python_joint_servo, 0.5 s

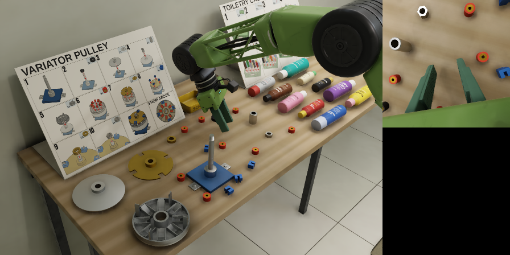R joints 8 59 60 -12 86 -25, 989 -177 826, -42 -15 -89, -35 94 0, 40. Torso joints 518. Base. Camera 486 640 1495, 50 -64 -58, -79 -62 0
arm.servo_j([0.135, 1.022, 1.041, -0.212, 1.501, -0.428])
arm.gripper.move(0.040)
torso.move(0.518)
base.move(0.000, 0.000, 0.000)

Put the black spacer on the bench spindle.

arm.servo_j([0.124, 1.066, 0.912, -0.332, 1.509, -0.724])
